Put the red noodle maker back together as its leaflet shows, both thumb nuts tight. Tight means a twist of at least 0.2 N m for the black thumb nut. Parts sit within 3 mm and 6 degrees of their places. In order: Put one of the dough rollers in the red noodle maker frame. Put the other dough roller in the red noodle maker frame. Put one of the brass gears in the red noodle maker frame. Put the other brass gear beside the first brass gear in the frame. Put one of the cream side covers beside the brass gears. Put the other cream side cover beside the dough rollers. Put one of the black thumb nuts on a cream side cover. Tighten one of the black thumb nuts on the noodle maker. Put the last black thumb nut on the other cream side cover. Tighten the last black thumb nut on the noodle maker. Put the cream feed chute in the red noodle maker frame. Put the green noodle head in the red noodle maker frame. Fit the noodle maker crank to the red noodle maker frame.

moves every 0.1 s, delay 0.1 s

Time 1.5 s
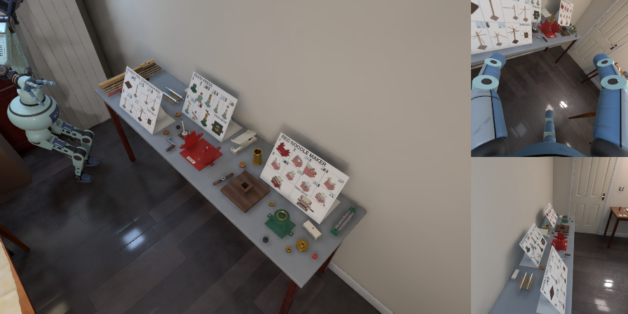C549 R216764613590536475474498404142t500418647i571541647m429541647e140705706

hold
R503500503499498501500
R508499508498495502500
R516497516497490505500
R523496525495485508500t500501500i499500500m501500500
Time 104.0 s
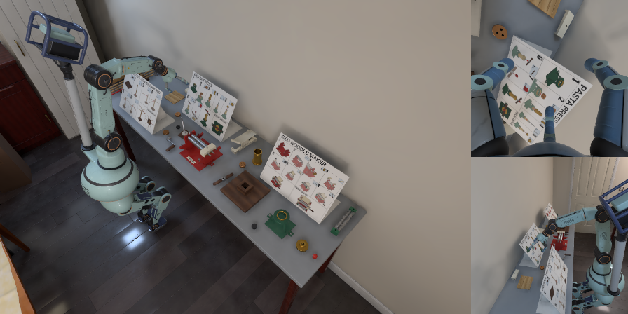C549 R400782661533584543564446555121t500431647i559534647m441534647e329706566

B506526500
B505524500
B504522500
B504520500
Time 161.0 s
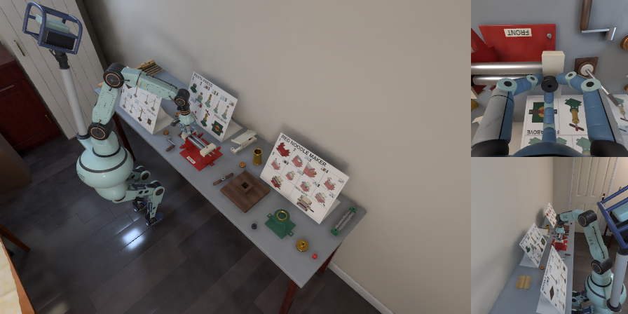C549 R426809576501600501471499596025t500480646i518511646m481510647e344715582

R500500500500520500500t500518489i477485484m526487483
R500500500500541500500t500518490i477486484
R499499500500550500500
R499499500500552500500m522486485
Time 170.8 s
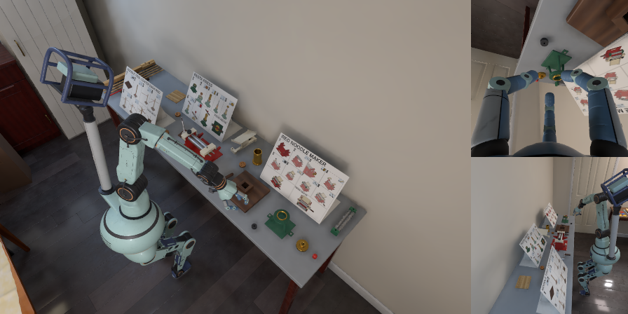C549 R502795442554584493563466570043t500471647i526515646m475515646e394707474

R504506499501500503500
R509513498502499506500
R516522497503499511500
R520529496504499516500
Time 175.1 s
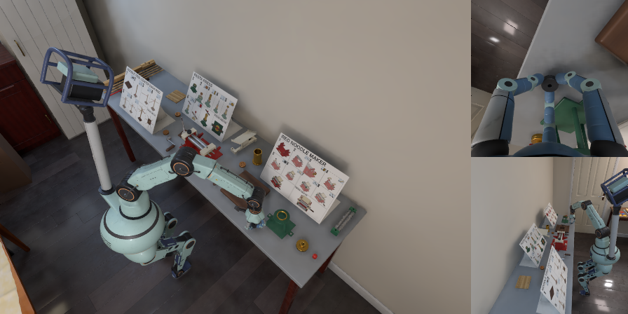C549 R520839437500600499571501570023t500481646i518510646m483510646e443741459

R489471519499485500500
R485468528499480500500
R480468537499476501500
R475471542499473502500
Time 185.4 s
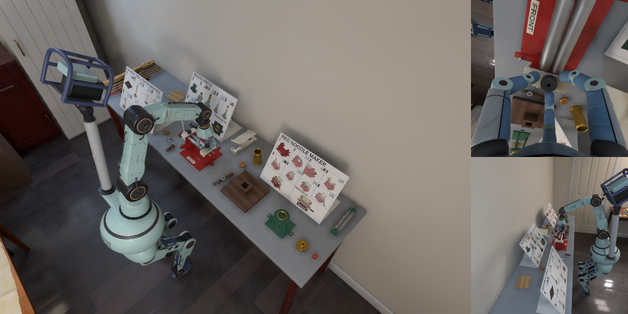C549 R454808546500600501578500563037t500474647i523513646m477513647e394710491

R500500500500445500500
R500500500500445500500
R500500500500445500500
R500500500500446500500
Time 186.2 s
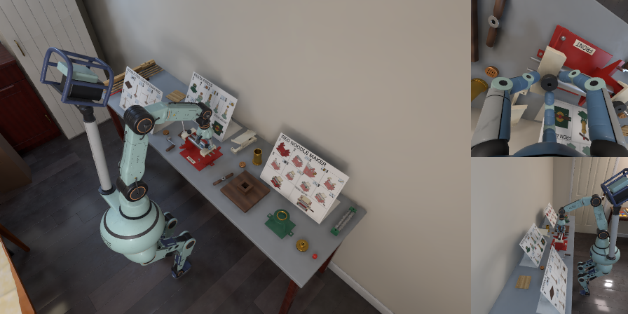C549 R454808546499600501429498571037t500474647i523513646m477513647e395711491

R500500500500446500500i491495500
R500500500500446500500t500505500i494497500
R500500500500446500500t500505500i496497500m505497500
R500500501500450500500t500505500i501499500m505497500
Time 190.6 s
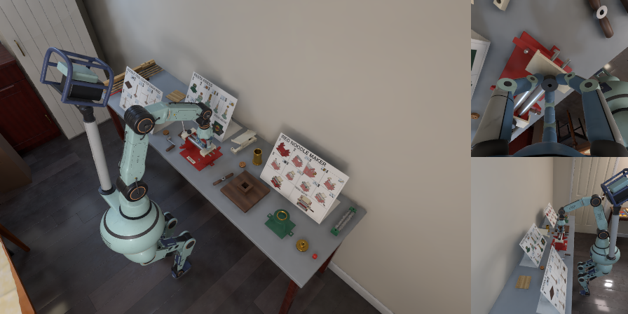C549 R454808545499600500439499421023t500480646i517511647m483510646e395711492

R501500500500490500500t500495500i504502500m496502500
R501500500500474500500t500494500i506502499m495503500
R500500500500458500500t500496500m496502500
R499500500501451500500i503500499
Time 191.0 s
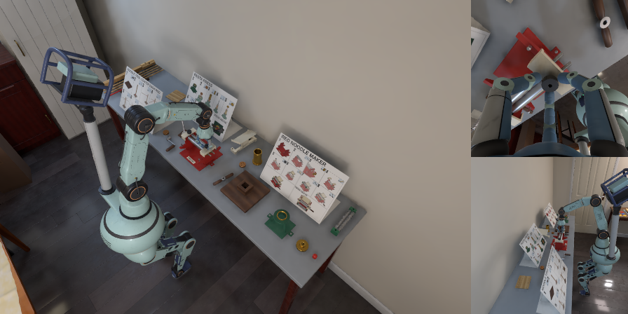C549 R454808546499600500458499409032t500475646i521513647m480512646e395711492

R500500500501450500500i501500500
R500499500500450500500
R500500500500448500500
R500500500500448500500
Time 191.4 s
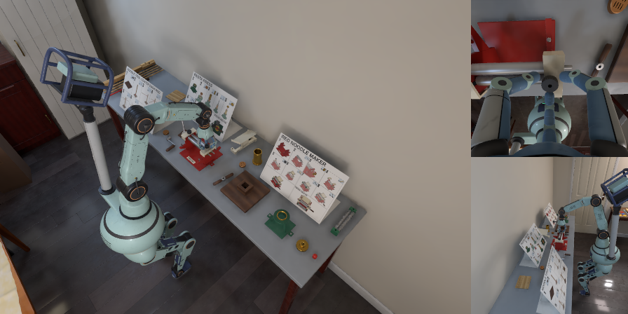C549 R454808546499600500531500405037t500474646i524513646m477513646e395711492

R500500500500450500500
R500499500500449501500
R500500500500448501500
R500500500500449500500
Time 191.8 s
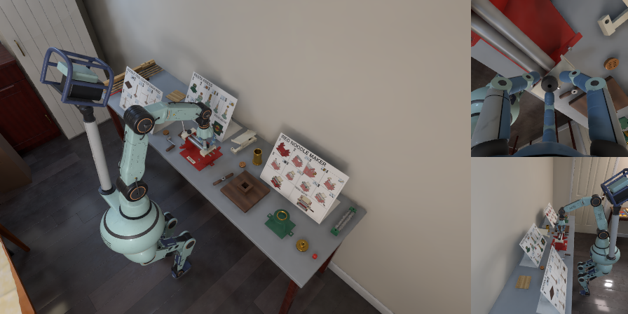C549 R454808546499600500589501455037t500474646i523513646m477513646e395711492

R500500500500450500500
R500500500500450500500
R500500500500449500500
R500500500500449500500
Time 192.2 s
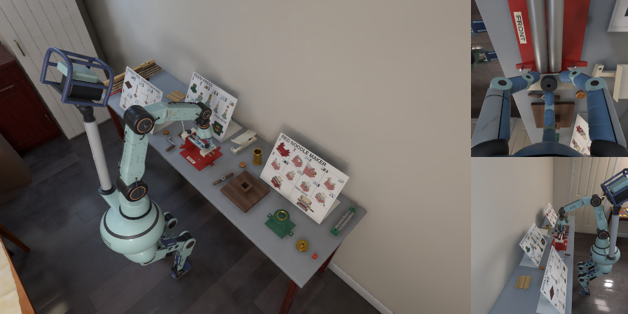C549 R454808546500600500595500530037t500474646i523513646m477513646e395711491

R500500500500449501500
R500500500500449501500
R500500500500449500500
R500500500500450500500
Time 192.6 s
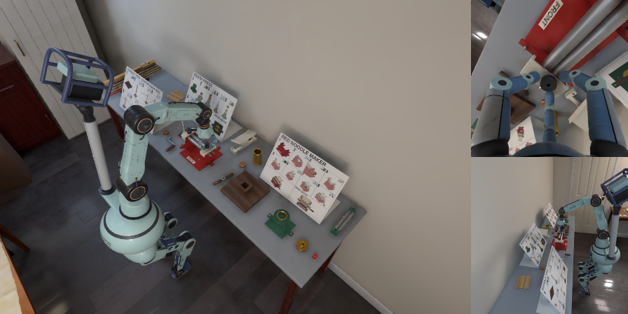C549 R454808546499600501546500589037t500474646i523513646m477513646e395711491

R500500500500449500500
R500500500500449500500
R500500500500449500500
R500500500500448500500
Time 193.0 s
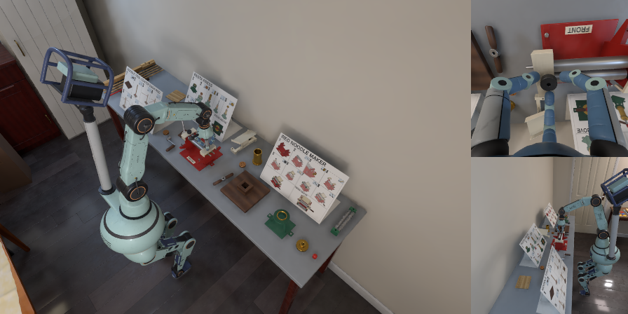C549 R454808546499600501472499596037t500474646i523513646m477513646e395711491

R500500500500449500500
R500500500500449501500
R500500500500450501500t500505500i496497500m505497500
R500500500501449500500t500502500i499499500m501499500
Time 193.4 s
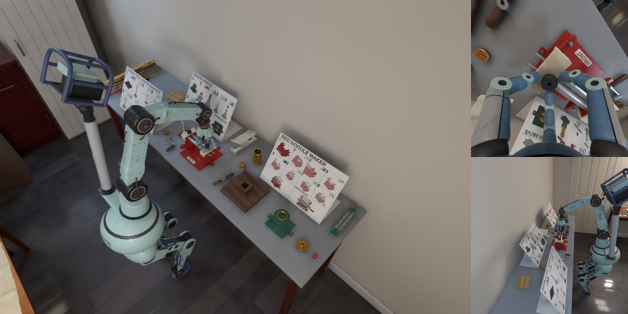C549 R454808546499600500413499549037t500474646i523513646m477513646e395711492

R500500500501449500500t500504499i495497498m505497498
R500500500500449500500t500504500i496498500m504498500
R500500500500453500500
R500500500500472500500t500503501
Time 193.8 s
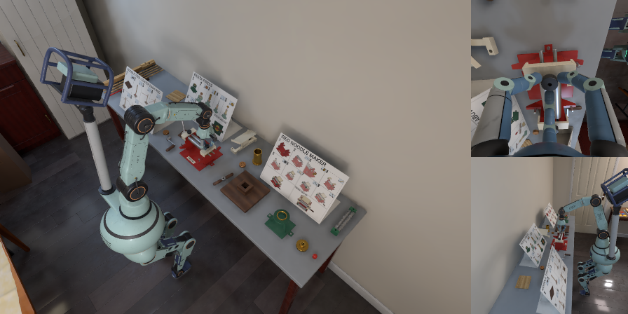C549 R454808546498600500407499464027t500479646i519511646m482510646e395711492

R500500500500494500500t500498500i502501500m503498500
R500500500500520500500t500502499i497498499m503499499
R501500500500541500500t500505498i493495497m507497497
R501500500500550499500t500508497i490494495m509495495
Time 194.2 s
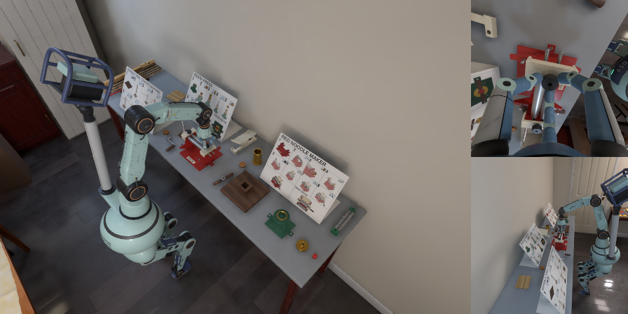C549 R453808546498600500408498461026t500478646i519512646m483510647e395711492

R500500500500551499500t500508497i490494495m509493494
R500500500500552500500m509492495
R500500500500552500500i490496496m508493496
R500500500500552500500
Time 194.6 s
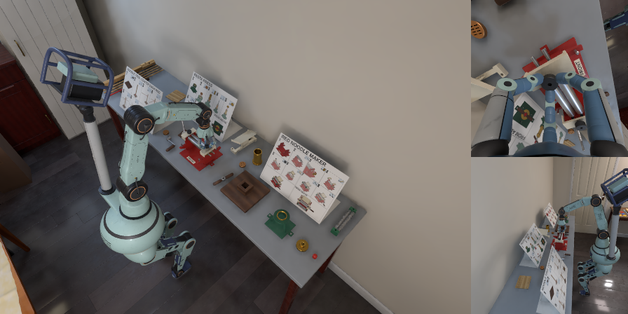C549 R454808546499600501411499546023t500481646i518509646m485510645e395711491

R500500500500551500500
R500500500500552500500
R499500500500553500500
R499500500500551500500
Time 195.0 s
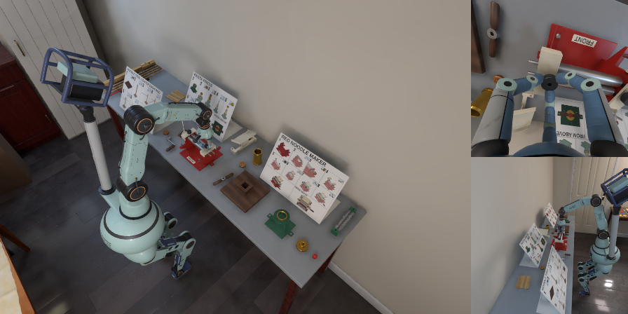C549 R454808545499600501461499592023t500480646i517510646m485510646e395710491

R500500500500552501500
R500500501500551501500
R499500501500552500500
R499500501500552500500i491497496m509493495
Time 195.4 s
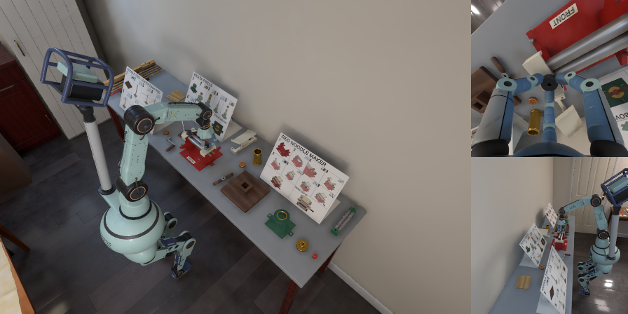C549 R454808545499600501537500593022t500480646i517510646m484509646e395711491

R499500501500551500500
R500500501500551500500
R500500501500552500500
R500500501500552500500
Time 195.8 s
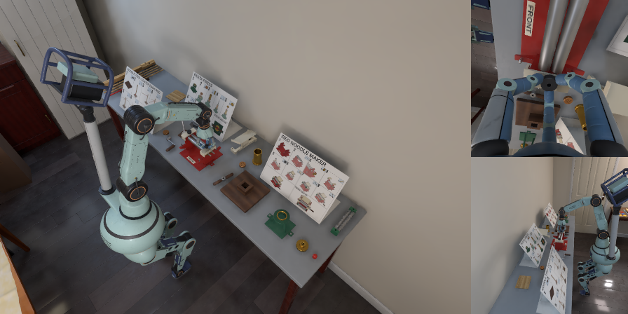C549 R454808545499600501592500539023t500480646i516510645m483509646e395711491

R500500501500552500500
R500500501500551500500
R500500501500551500500
R500500501500552500500
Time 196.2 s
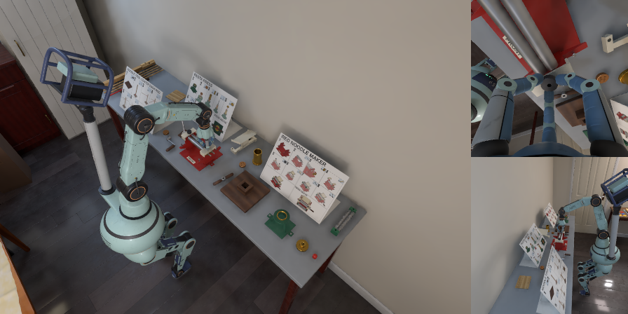C549 R454808545499600500593501462023t500480646i516511645m483509646e395711492

R500500501500551500500
R500500501499551499500
R500500501499553499500
R500500501500552500500i493495497m511494495
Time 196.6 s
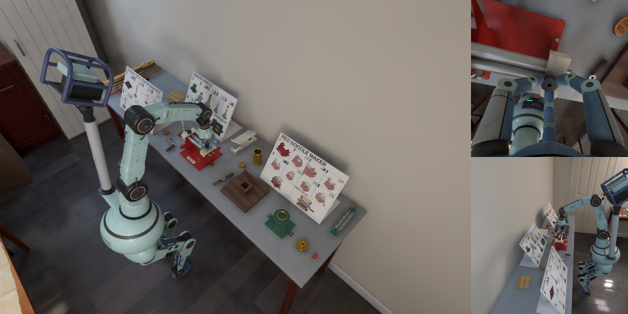C549 R454808545499600500539500408023t500481646i516511645m483509646e395711492

R500500501500551500500
R500500501500551500500
R501501501500548499500
R501501500500530499500
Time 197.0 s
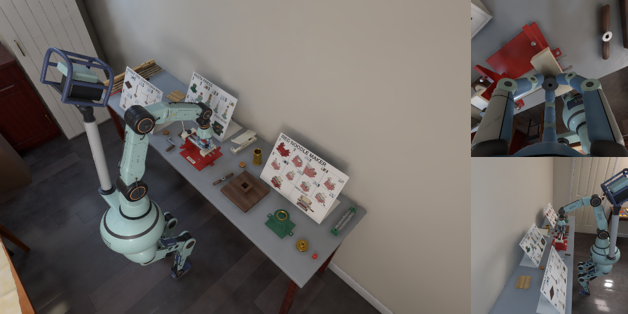C549 R453808546498600500461499408023t500481646i517511646m485510646e395711492

R500500500500510500500
Ri491496496m509492494
hold
Rt500505498i493497497m507494496
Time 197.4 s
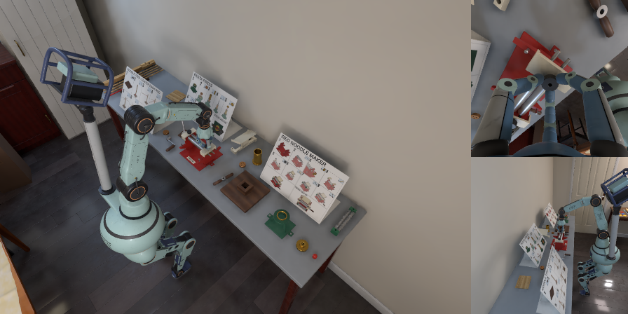C549 R453808546499600500438499421022t500481646i517511646m485510646e395711492

R501500500500498500500t500502499i498499499m503498499
R501500500500497500500t500499500i501500500m499501500
R500500500500495500500t500497500i503501500m498502500
R500501500500490500500t500495500i505502500m496502500
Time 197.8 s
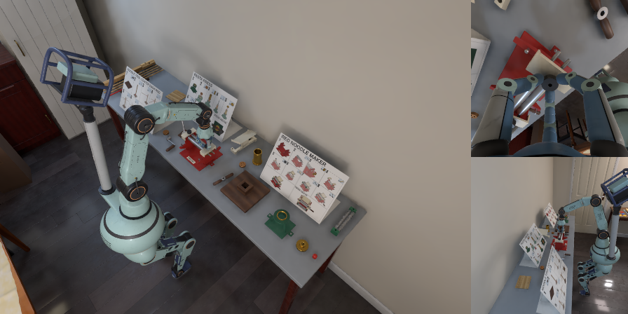C549 R454808545499600500440499420024t500480646i518511646m483511646e395711492

R500501500500474500500m497502500
R500500500500458500500i502501500m497502500
R500499500500451500500t500498500i501500500m497501500
R500500500500449500500
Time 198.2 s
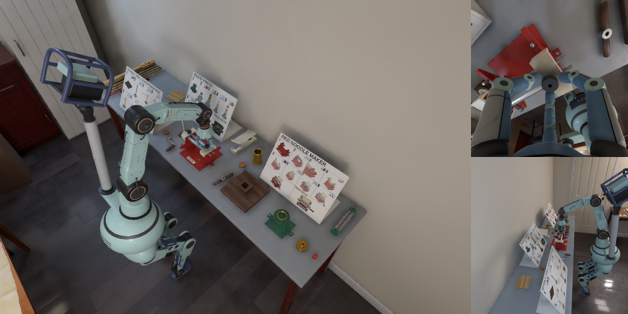C549 R454808546499600500475500403033t500476646i522513646m480513646e395711492

R500500500500450500500
R500500500500450501500t500499501
R500500500501449501500
R500500500501449500500m499500500
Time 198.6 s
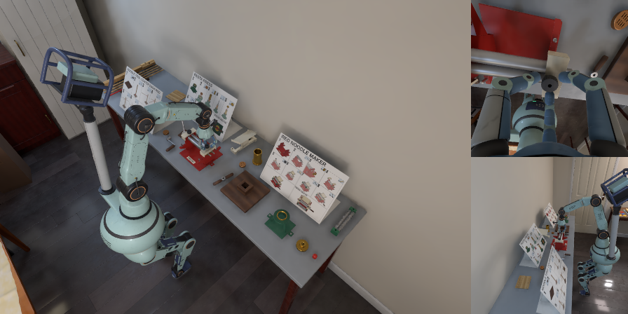C549 R454808546499600500550500413035t500474646i522513646m478513646e395711492

R500500500500450500500
R500500500500450500500i501501501
R500500500500450500500
R500500500500449500500
